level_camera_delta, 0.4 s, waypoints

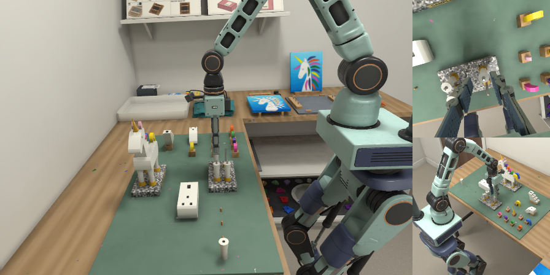R 13 429 863, 0 100 0, 1 0 100, 39. Base. Camera 547, -2 42 91, 100 4 0

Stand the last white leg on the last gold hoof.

R501468458500500500500
